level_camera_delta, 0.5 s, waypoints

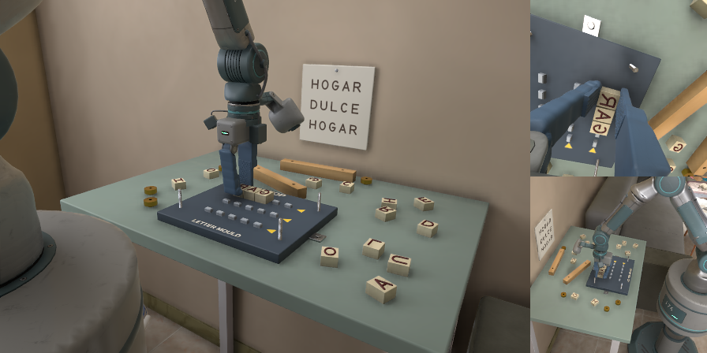R -39 278 753, 1 100 1, 55 -1 84, 28. Base. Camera 311, 1 32 95, 100 -2 0

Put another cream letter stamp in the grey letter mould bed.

R500499500499501500515 B500500500
